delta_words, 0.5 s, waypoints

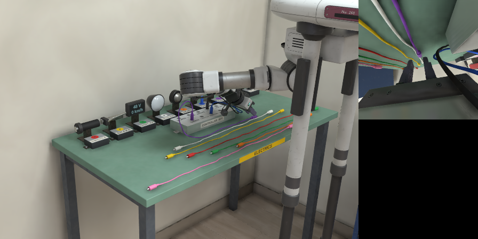R 335 691 1858, 59 66 47, -63 0 78, 26. Base. Camera 732, 0 37 93, 100 -1 0

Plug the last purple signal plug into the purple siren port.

R right 12 down 20 away 24 tipleft 1 B500500500
